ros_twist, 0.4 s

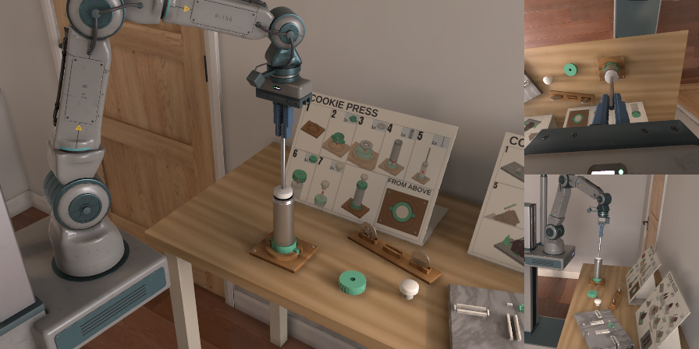R 436 -236 329, -2 0 -100, -10 100 0, 9. Base. Camera -410 -952 887, 63 58 -52, 67 -74 -3

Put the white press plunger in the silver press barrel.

twist: {linear: {x: 0.000, y: 0.000, z: -0.021}, angular: {x: 0.00, y: 0.00, z: 0.00}}
gripper: {position: 0.000}
cmd_vel: {linear: {x: 0.000, y: 0.000}, angular: {z: 0.000}}
